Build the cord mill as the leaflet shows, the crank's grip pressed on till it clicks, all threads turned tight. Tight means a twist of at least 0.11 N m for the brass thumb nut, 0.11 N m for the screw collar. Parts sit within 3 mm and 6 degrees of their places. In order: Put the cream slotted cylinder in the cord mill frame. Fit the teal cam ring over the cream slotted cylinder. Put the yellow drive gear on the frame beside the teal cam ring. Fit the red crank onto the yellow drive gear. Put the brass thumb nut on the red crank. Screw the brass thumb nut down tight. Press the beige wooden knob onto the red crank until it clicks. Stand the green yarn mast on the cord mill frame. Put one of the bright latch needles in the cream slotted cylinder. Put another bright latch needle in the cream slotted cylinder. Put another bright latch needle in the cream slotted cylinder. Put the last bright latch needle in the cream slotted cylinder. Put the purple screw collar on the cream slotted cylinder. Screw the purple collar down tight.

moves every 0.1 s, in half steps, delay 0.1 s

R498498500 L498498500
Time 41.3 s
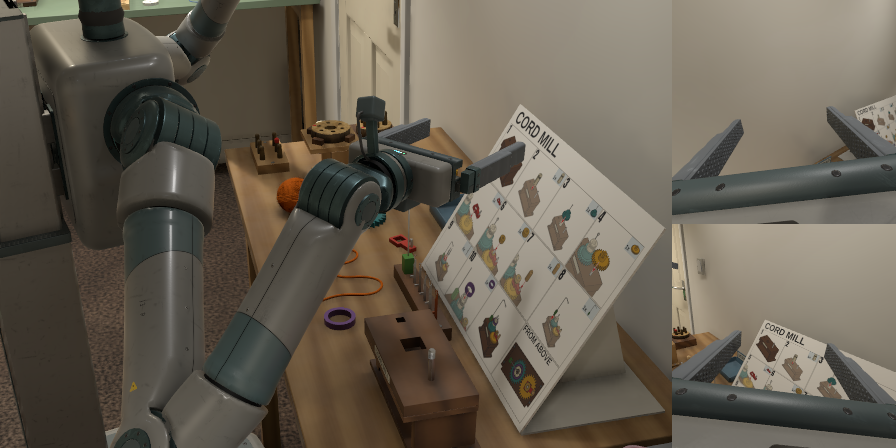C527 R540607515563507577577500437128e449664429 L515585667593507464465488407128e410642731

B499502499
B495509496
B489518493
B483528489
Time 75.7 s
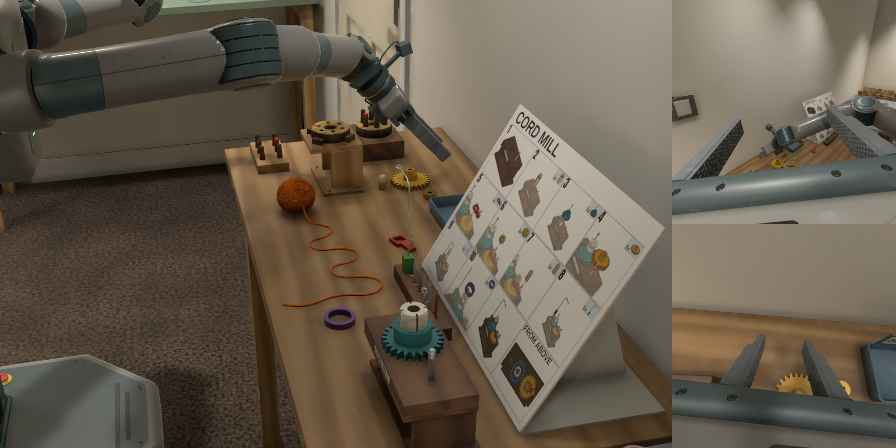C527 R547670655566574509514500401046e462596577 L441565693582507443444488418128e375622787

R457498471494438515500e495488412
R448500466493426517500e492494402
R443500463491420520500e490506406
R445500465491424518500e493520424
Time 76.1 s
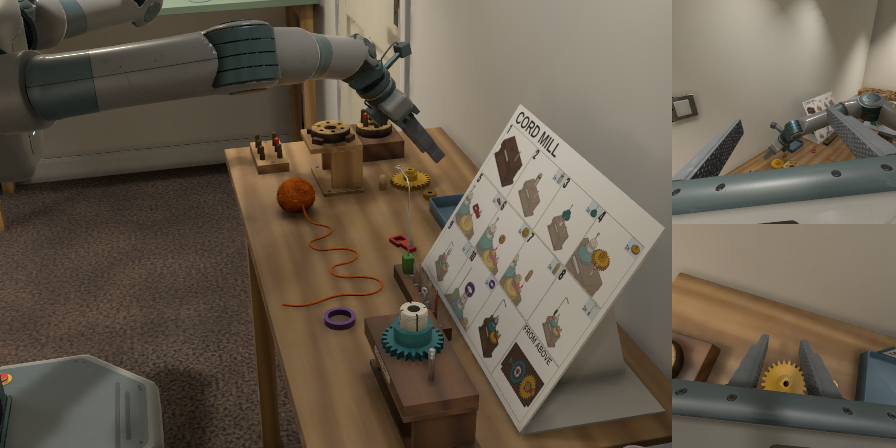C527 R542670651556580524542499409047e461594564 L441565693582507443444488418128e375622787

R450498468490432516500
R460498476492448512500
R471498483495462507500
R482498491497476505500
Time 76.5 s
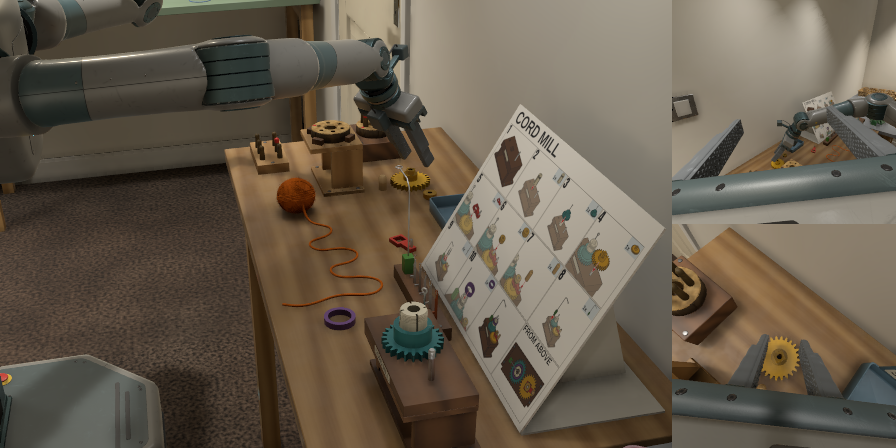C527 R534670646536585537572499431047e460596553 L441565693582507443444488418128e375622787

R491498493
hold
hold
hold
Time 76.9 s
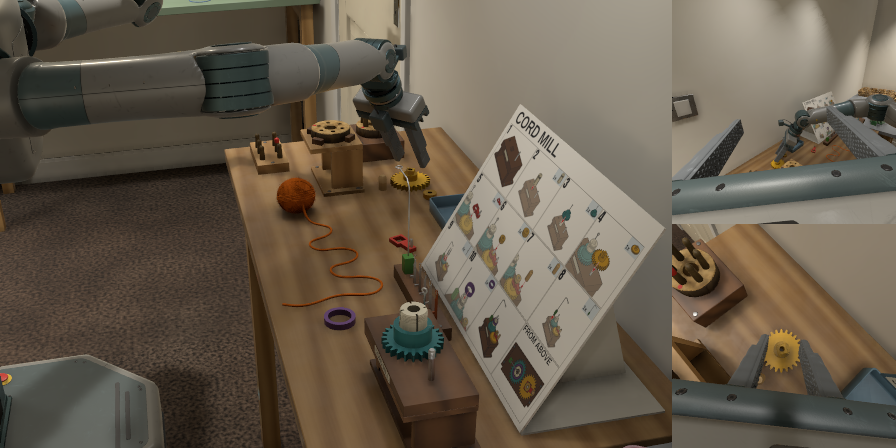C527 R532670645531587540579500439047e460597551 L441565693582507443444488418128e375622787

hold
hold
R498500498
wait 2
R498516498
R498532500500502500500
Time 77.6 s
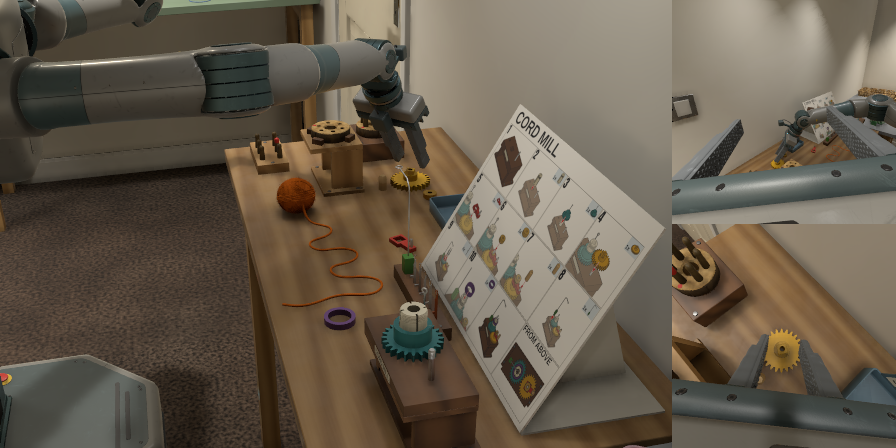C527 R532671645530587540579500439047e460598551 L441565693582507443444488418128e375622787

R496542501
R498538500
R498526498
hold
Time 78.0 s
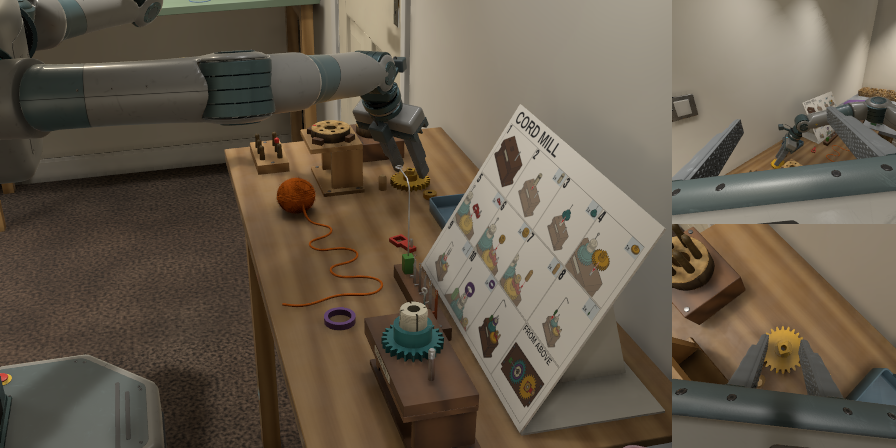C527 R532677645531587539579500438047e460600552 L441565693582507443444488418128e375622787

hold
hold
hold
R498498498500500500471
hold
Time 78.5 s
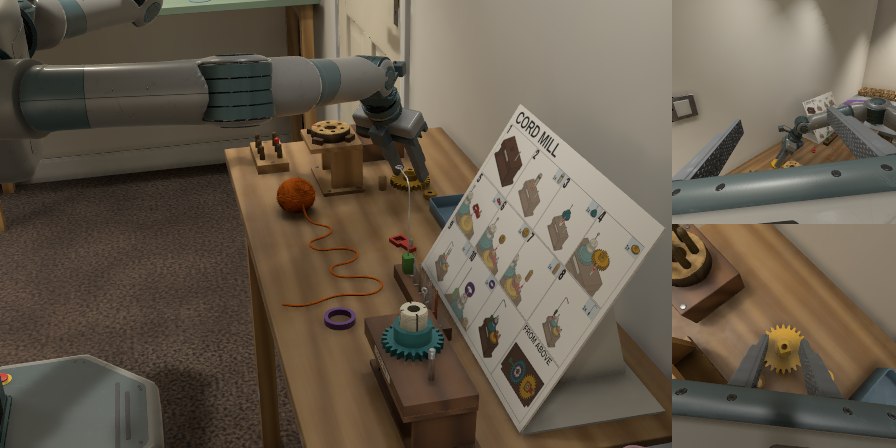C527 R532678645531587539579500438047e460601552 L441565693582507443444488418128e375622787

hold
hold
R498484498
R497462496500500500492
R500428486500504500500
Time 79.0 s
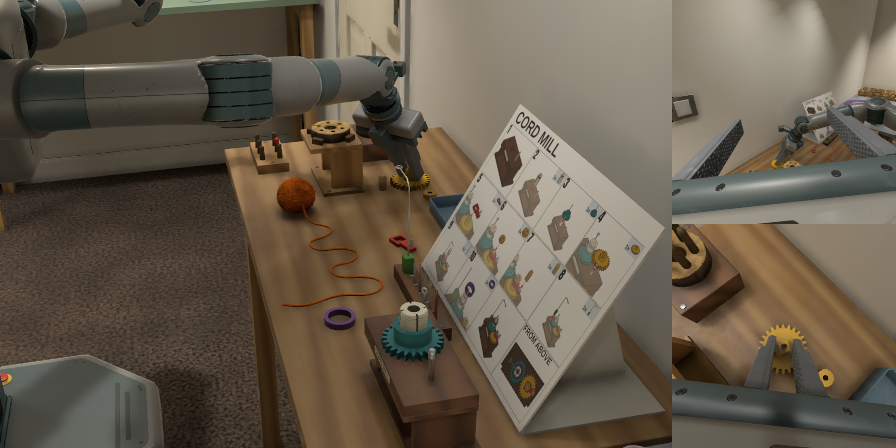C527 R532678645531587539579500438025e460601552 L441565693582507443444488418128e375622787

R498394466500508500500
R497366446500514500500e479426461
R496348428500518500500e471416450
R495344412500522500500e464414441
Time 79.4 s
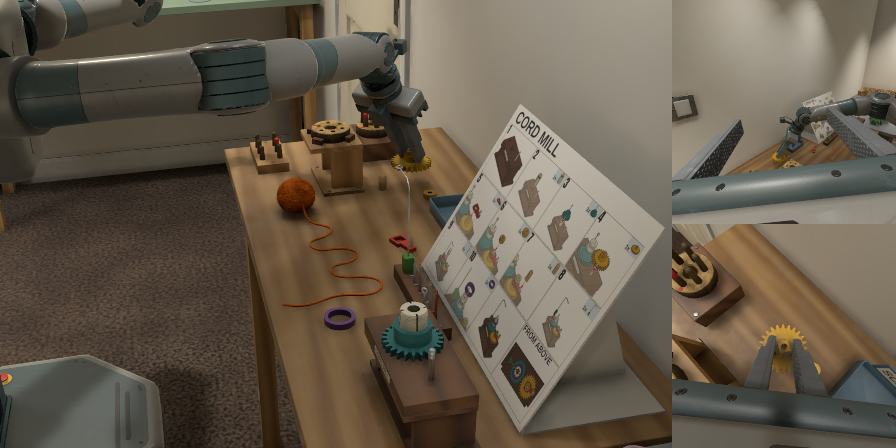C527 R532664642532587538577500436025e459594548 L441565693582507443444488418128e375622787

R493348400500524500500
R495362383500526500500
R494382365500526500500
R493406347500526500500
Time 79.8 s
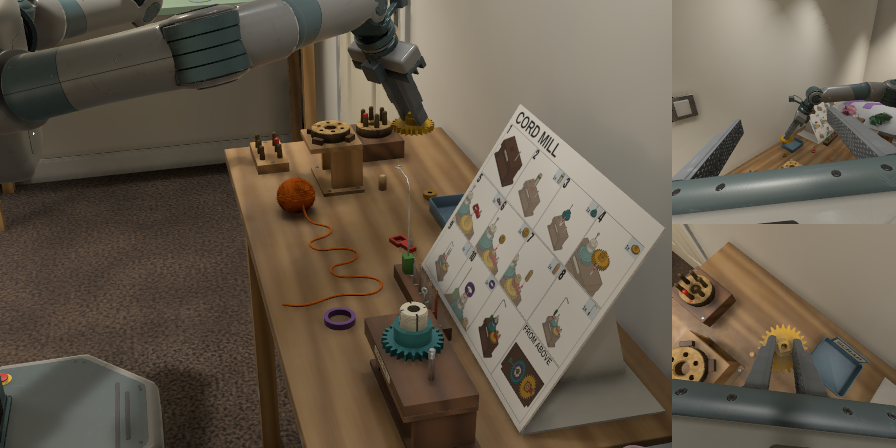C527 R531640627537587534568500427025e452580538 L441565693582507443444488418128e375622787

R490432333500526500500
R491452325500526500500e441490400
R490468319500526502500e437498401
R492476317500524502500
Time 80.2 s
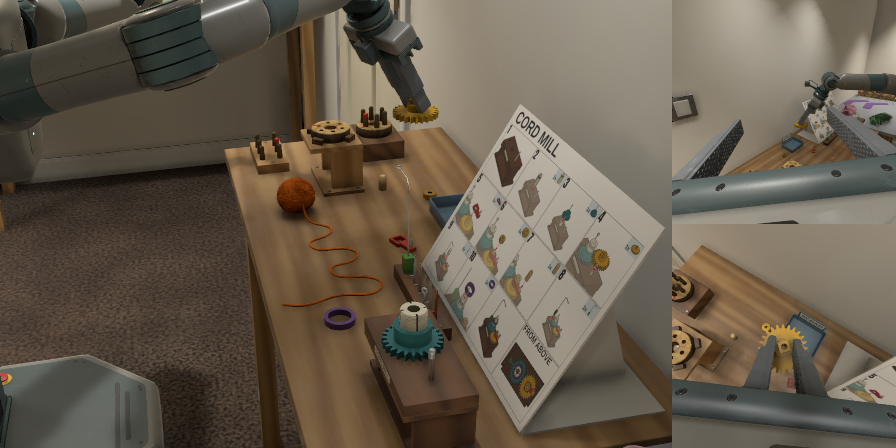C527 R530628602542586528557500418025e443576521 L441565692582507443444488418128e375622787

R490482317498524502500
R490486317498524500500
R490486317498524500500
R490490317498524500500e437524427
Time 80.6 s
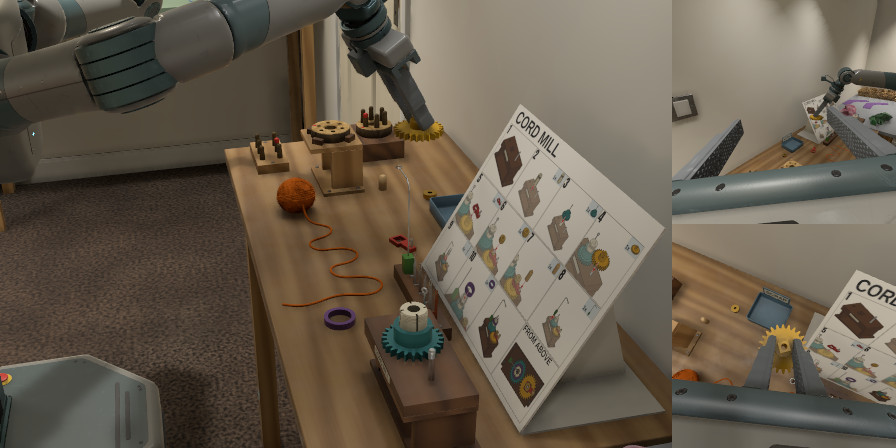C527 R529624573544587523545500411025e432578506 L441565692582507443444488418128e375622787

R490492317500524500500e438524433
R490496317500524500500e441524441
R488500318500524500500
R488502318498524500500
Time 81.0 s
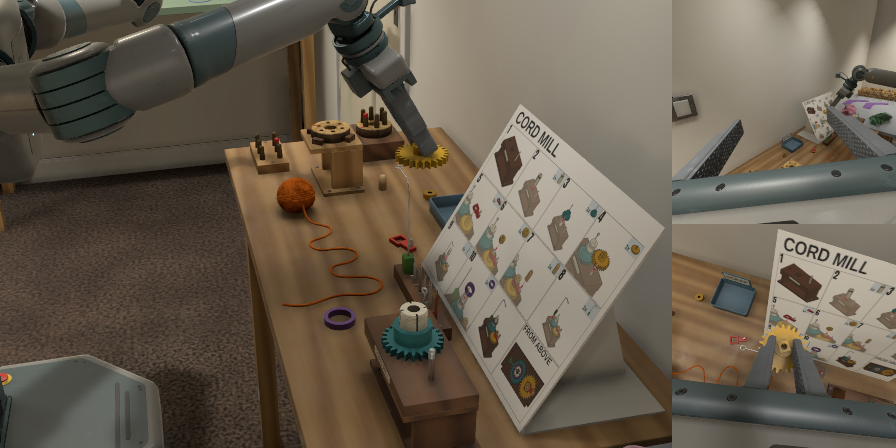C527 R528623543547587517533501406025e422582494 L441565692582507443444488418128e375622787

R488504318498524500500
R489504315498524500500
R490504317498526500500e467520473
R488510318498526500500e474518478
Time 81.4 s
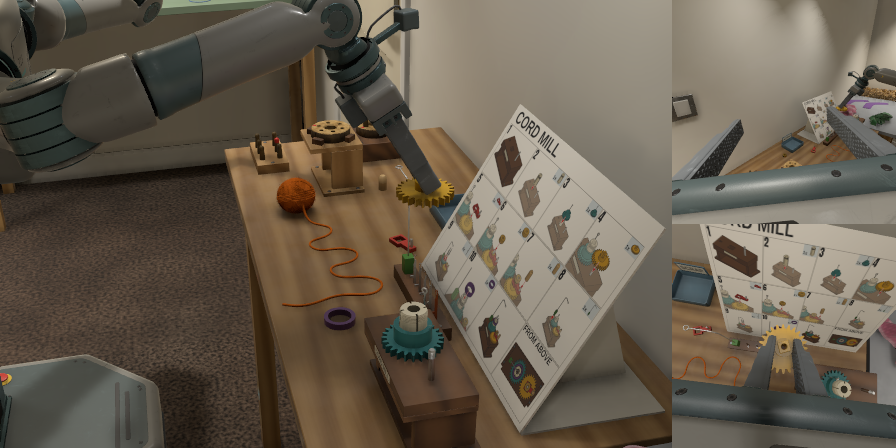C527 R527624514548587511521501402025e414588486 L441565692582507443444488418128e375622787

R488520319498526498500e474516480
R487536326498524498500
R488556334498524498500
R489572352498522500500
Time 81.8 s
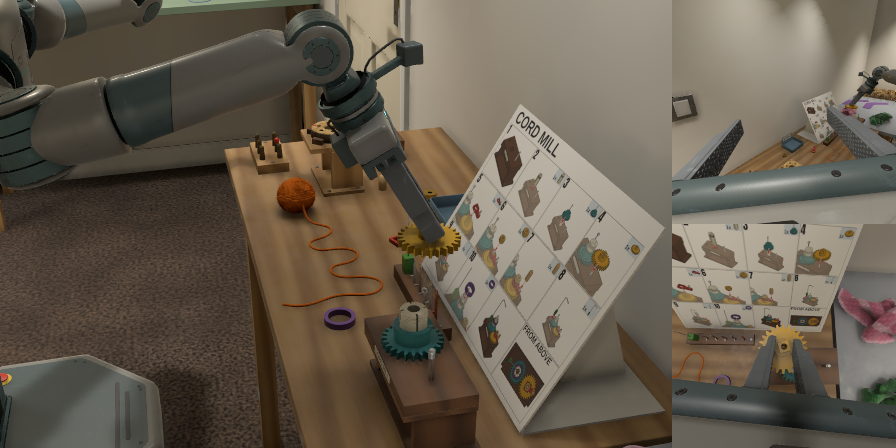C527 R525627485549587504507500400025e409591483 L441565692582507443444488418128e375622787

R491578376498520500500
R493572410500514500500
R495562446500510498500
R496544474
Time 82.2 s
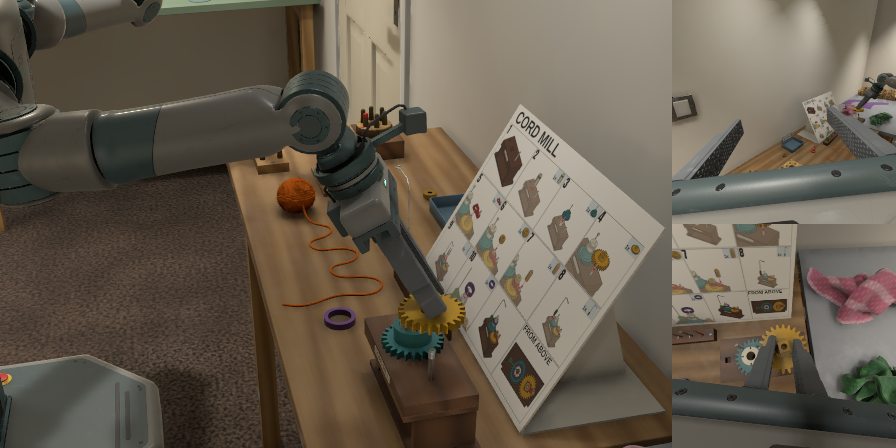C527 R524639464549587499496500400025e408596481 L441565692582507443444488418128e375622787

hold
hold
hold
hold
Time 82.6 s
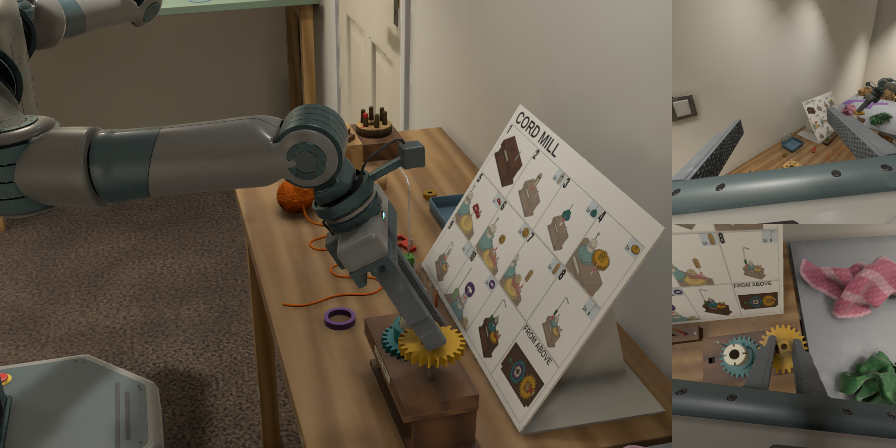C527 R524645460550587497494500400025e408598480 L441565692582507443444488418128e375622787

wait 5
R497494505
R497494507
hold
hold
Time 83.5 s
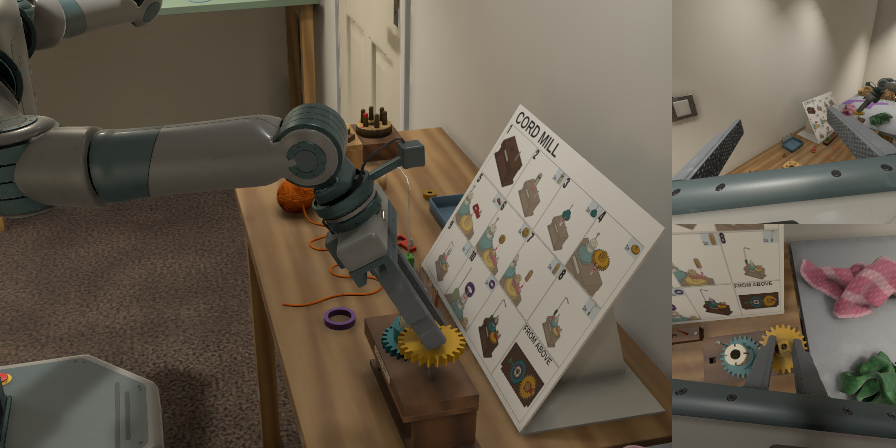C527 R524645461550587497494500400025e407598480 L441565692582507443444488418128e375622787

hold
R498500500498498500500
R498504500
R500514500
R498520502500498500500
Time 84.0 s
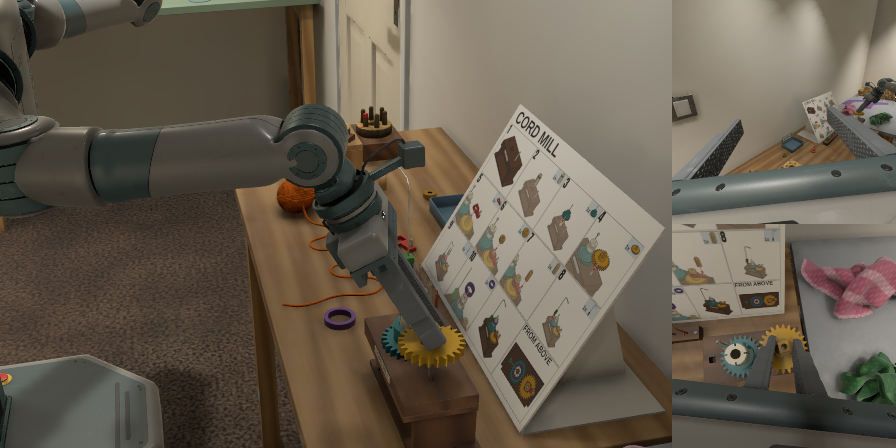C527 R524646461550587497495500400025e408598480 L441565692582507443444488418128e375622787

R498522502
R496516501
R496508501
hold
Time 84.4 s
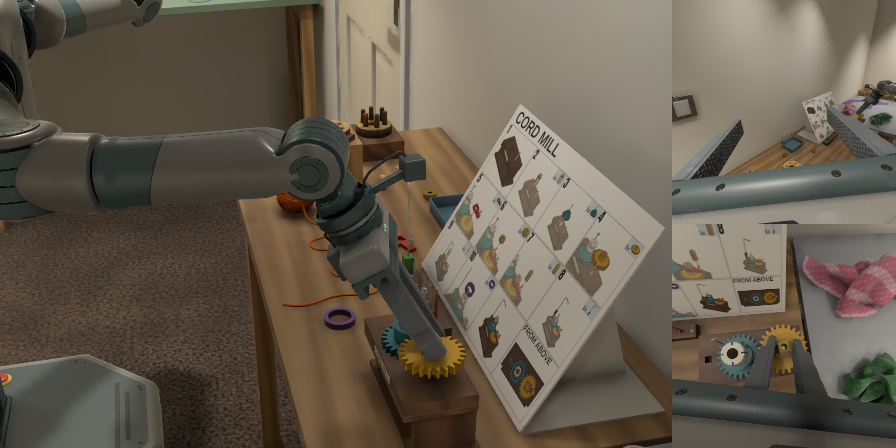C527 R524650461550587498496500400025e408599480 L441565692582507443444488418128e375622787

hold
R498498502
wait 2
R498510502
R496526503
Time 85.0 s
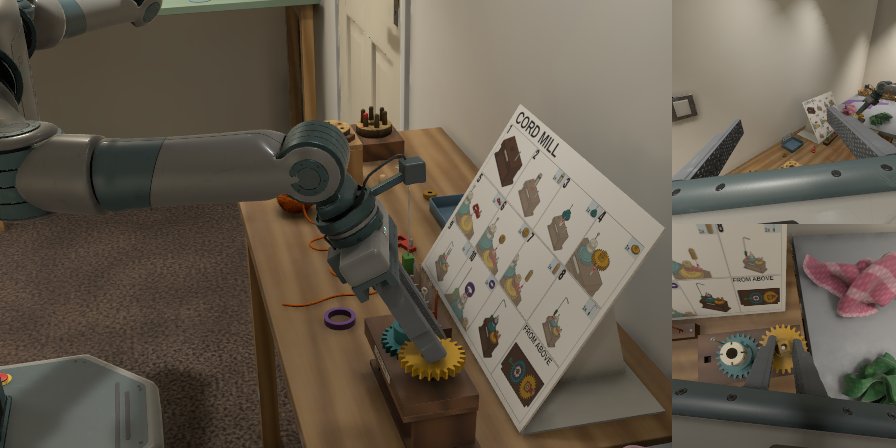C527 R524650461550587498496500400025e407599480 L441565692582507443444488418128e375622787

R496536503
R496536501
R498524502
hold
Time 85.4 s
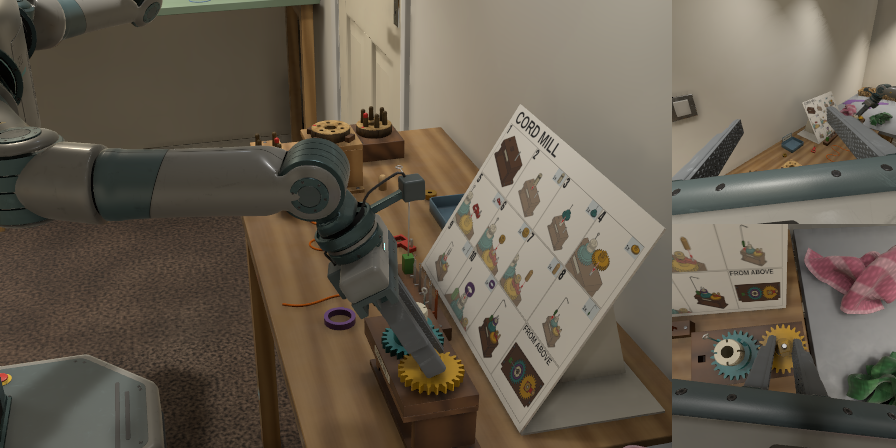C527 R524656461550587498496500400025e407601480 L441565692582507443444488418128e375622787

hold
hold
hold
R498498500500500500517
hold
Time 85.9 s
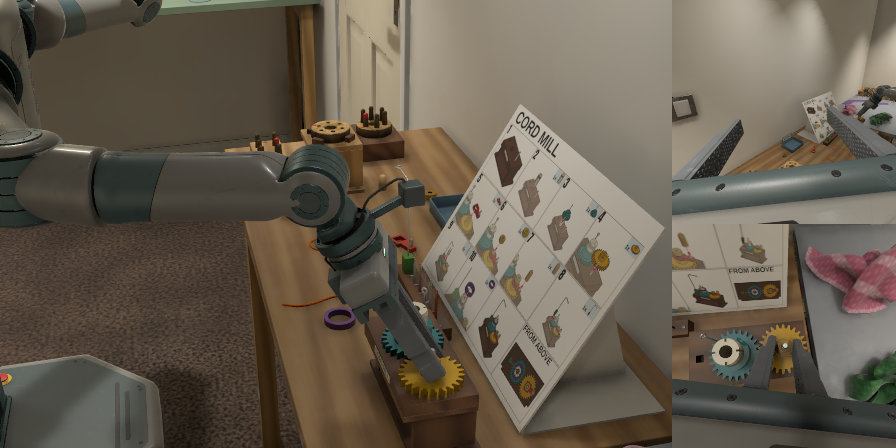C527 R524657461550587498496500400025e407602480 L441565692582507443444488418128e375622787

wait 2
R498494502
R496474503
R495448507500502500500
R488410522500506498500e488474498
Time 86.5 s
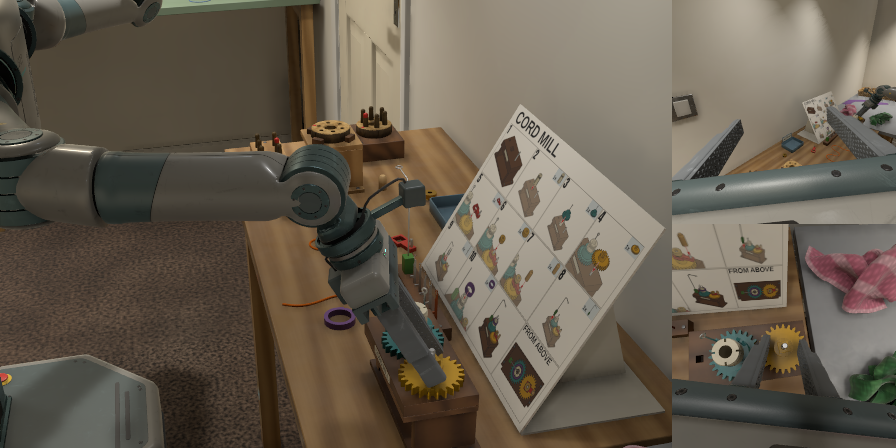C527 R524657461549587498496500400042e407601480 L441565692582507443444488418128e375622787

R481382542499512494500e478470491
R470362564499520492500
R465356581498524490500
R464364601498528490500
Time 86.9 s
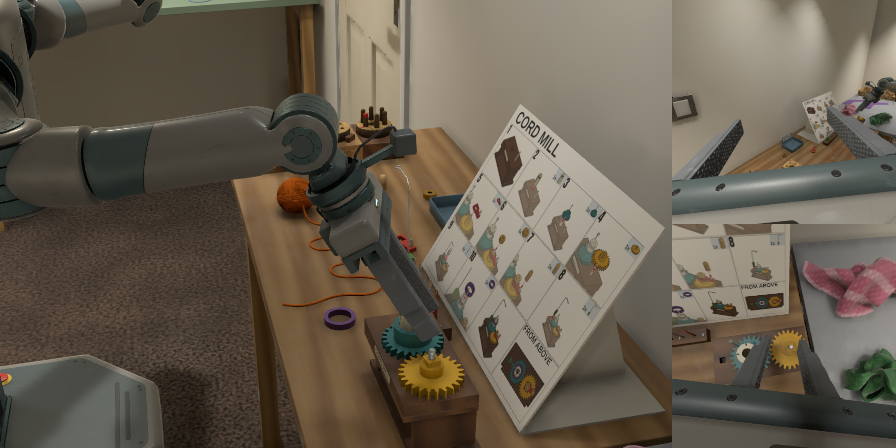C527 R522641466551586495490500400042e404598478 L441565692582507443444488418128e375622787

R467378619496530490500
R473404640496530490500
R479430656496530490500e528460522
R485454667498528490500e540448532
